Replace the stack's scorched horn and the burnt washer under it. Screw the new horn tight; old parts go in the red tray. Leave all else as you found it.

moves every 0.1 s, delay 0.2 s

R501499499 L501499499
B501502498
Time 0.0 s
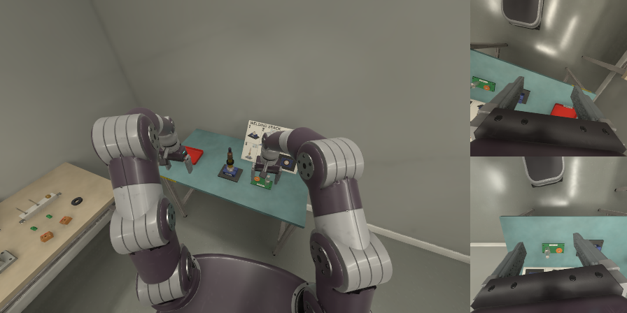C545 R531650361500600500402500520094e541558302 L435642370500600499402500520094e448550310

B504508493
L500499499 B507516485
B511523477
B516531469
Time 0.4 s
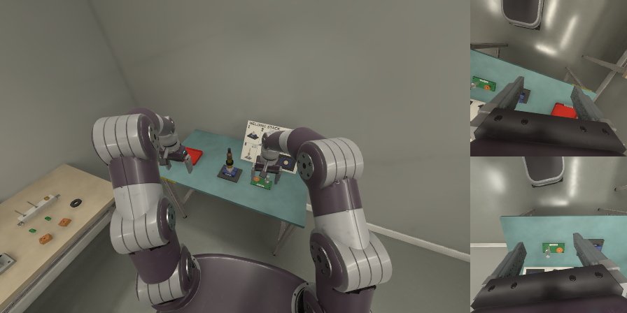C545 R531650361499600501402499520094e540558303 L435641370499600499402500520094e447550311

B520538462
B523544456
B526550450
B528554446
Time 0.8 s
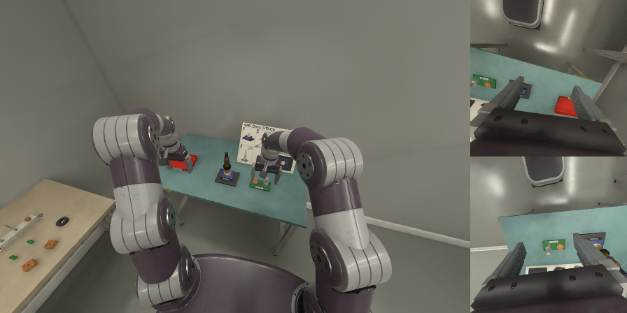C545 R531650361500600501402500520094e543558301 L435642370500600499402500520094e449550308

B531559441
B533562438
B534564437
B535564436
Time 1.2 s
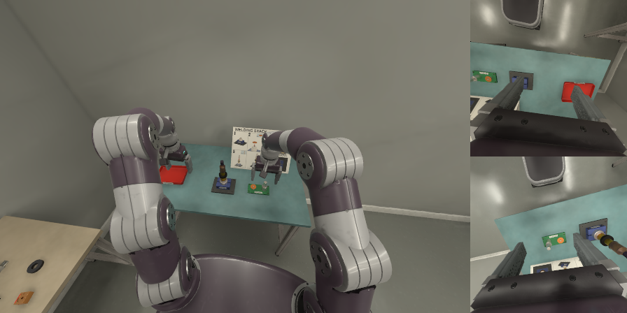C545 R531650361500600501402500520094e541558303 L435642370500600499402500520094e448550311

B536565434
B535564435
B533562437
B532560440
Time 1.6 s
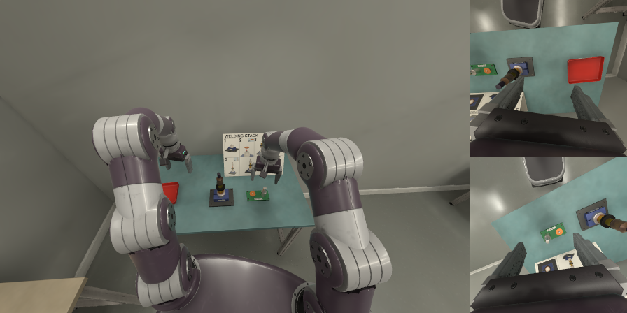C545 R532650361500600500402500520094e542558302 L436642370500600499402500520094e449550310

B530556444
B527553448
B524547453
B521540460
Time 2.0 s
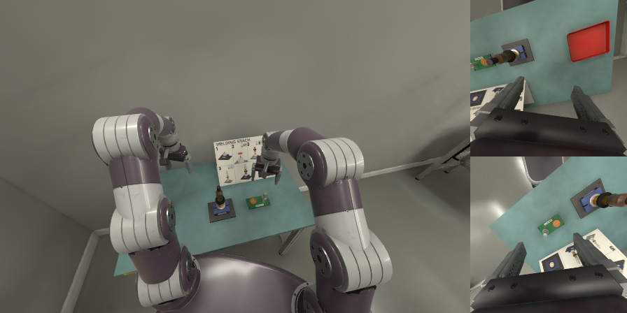C545 R532650361500600500402500520094e542558301 L436642370500600499402500520094e449550310

B518534466
B513527473
B509520481
B505511489
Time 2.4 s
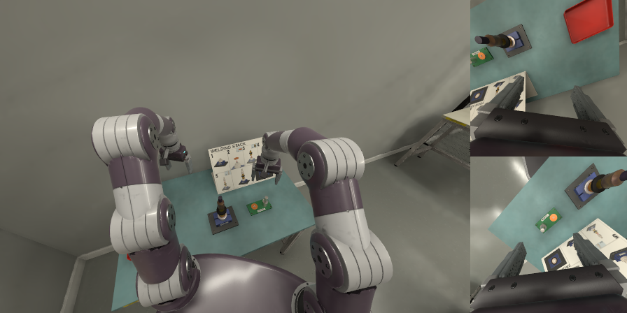C545 R532650360500600500402500520094e543558300 L436642369500600499402500520094e450550308

hold
hold
hold
hold
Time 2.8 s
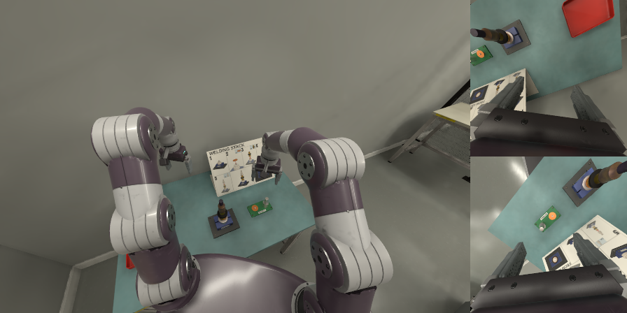C545 R532650361500600501402500520094e542558301 L436642369500600499402500520094e448550310

hold
hold
hold
hold
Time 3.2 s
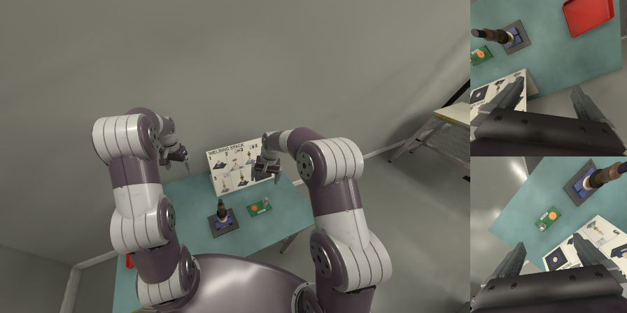C545 R532650361500600500402500520094e542558301 L435642370500600499402500520094e449550310

R502499493502496500486 L504499497500508500466
R502500488504491501500 L508500495500516500500
R502501486507487501500 L514501491500519500500
R503503486510486501500 L520501487501519500500
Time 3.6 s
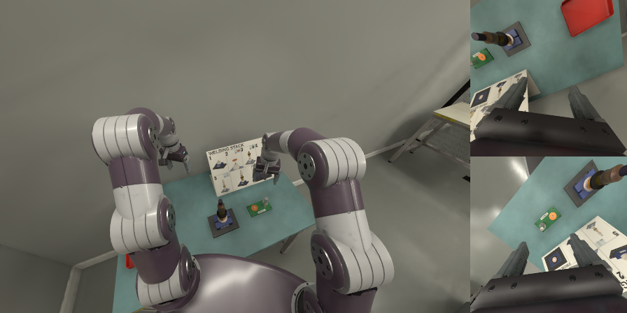C545 R532650358499600504401498512080e542556299 L437642369500600499406500534060e449550309

R504506488512485500500 L527503483500519500500
R505509490513486500500 L533503480500519500500
R504513493513487500500 L535504479500519500500
R504517495513487499500 L536504479500519500500
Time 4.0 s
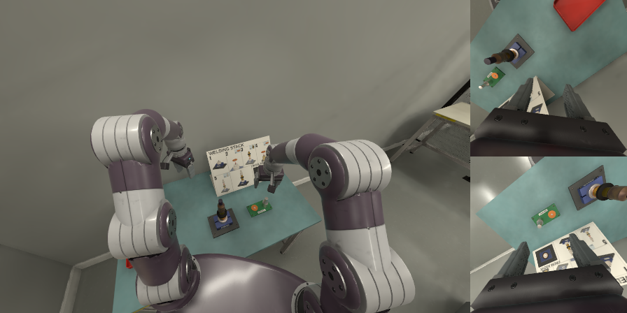C545 R533653355497598519400498493080e543552292 L447643363499600500417500556060e453547305

R504521496514487498500 L535504480500519500500
R504524497514488498500 L535504480500519499500
R504527498515488497500 L535504479500520499500
R501529498515489497500 L535504479500519499500
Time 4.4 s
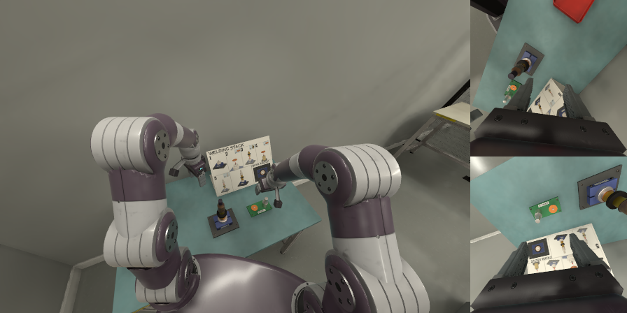C545 R534662353494593537403504475080e544553291 L461646355499600500435499576060e459545299

R492530496514488501500 L533507480500519500500
R483531495513488506500 L531511482500519499500
R476530494513488509500 L525516485499519499500
R473529493512488510500 L518519489499519499500
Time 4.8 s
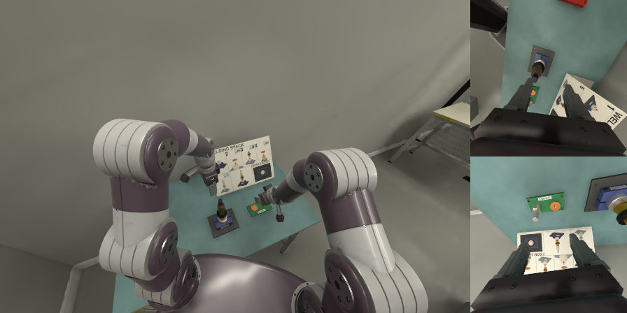C545 R532674353486584553409510461080e543562298 L475649347499600501459499591060e463544296

R472525492512488511500 L511522493500519500500
R471522491511488512500 L506524495500519500500
R470520490511488513500 L503524497500520499500
R470517489511489513500 L501522498500519499500
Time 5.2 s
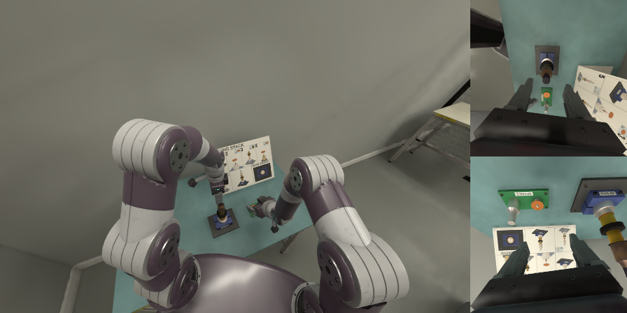C545 R519686350463569563416505445080e542576307 L481659344499600500490500599060e467547300

R470515487511489513500 L500516499500519500500
R470512486511489513500 L500510499501521500500
R470509485510488513500 L500504499501530500500
R470506484510488513500 L500501499500540500500
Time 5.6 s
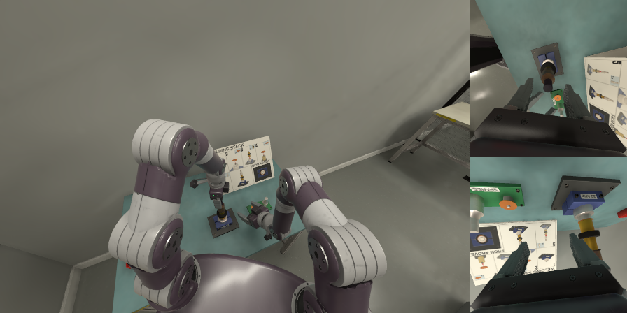C545 R508692346445553565424501435080e539593313 L481666343500600500515500599060e468550305

R470502482510489513500 L500499499500545500500
R471499482510489512500 L500499499500546500500
R476496485508490509500 L500499499501546500500
R483495488505493506500 L500499499501546500500
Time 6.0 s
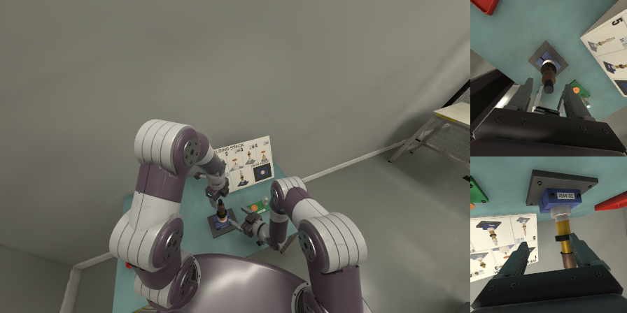C545 R496693339428532561435499424080e536607314 L481666343500600500570500572060e468550305

R489495493503495504500 L500499499500546501500
R493497496502497502500 L501499499500545501500
R497498498 L501500499500534500500
L500500499500520500500
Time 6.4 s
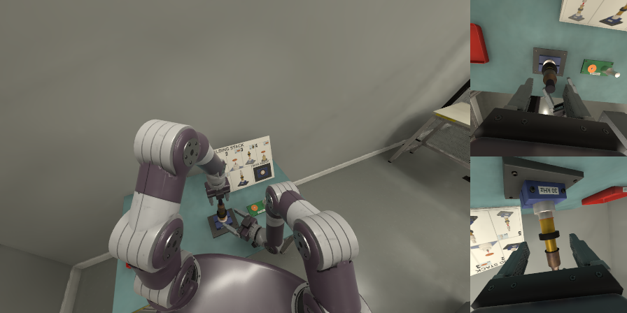C545 R490691337422525557441500419080e534610314 L481666344499600500599501514060e469550305

L500499499500509500500
L500499499500503500500
hold
hold
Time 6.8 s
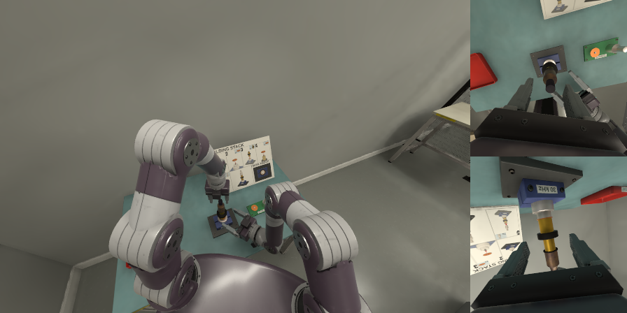C545 R490691336421525557441500419080e534610314 L481666344500600500600500495060e468551305

hold
hold
L501499498
R500499498 L501498497
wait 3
